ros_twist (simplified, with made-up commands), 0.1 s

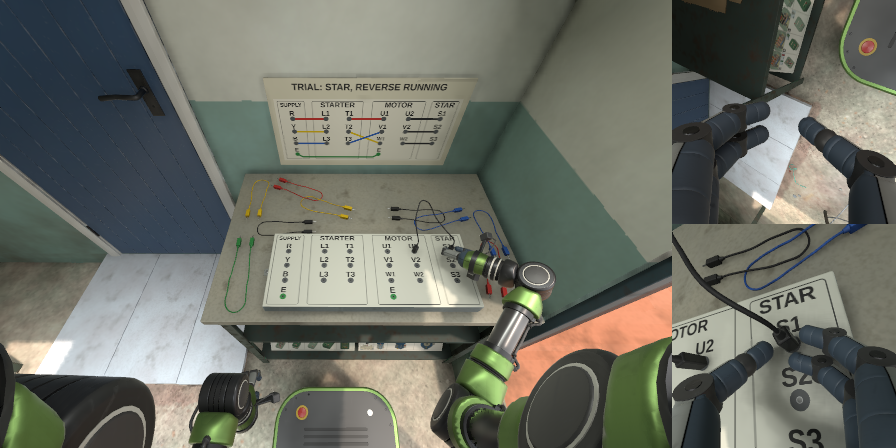R 537 -357 842, 71 16 -68, -5 -96 -27, 17, tips 0 -18 145, 12 21 147, -12 11 144. L 191 222 697, 43 7 -90, -89 -16 -44, 24, tips 0 21 146, 12 -20 146, -12 -20 147. Base. Head 0 53. Camera 105 0 1551, 61 0 -80, 0 -100 0

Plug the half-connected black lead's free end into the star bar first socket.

right_twist: {linear: {x: -0.041, y: -0.011, z: 0.057}, angular: {x: 0.00, y: 0.00, z: 0.00}}
right_gripper: {position: 0.025}
right_thumb: {thumb_x: 0.000, thumb_y: 0.000, thumb_z: 0.000}
right_index: {index_x: 0.000, index_y: 0.000, index_z: 0.000}
right_middle: {middle_x: 0.000, middle_y: 0.018, middle_z: 0.011}
left_twist: {linear: {x: 0.000, y: 0.000, z: 0.000}, angular: {x: 0.00, y: 0.00, z: 0.00}}
left_gripper: {position: 0.024}
left_thumb: {thumb_x: 0.000, thumb_y: 0.000, thumb_z: 0.000}
left_index: {index_x: 0.000, index_y: 0.000, index_z: 0.000}
left_middle: {middle_x: 0.000, middle_y: 0.000, middle_z: 0.000}
cmd_vel: {linear: {x: 0.000, y: 0.000}, angular: {z: 0.00}}
head: {pan: 0.00, tilt: 0.00}
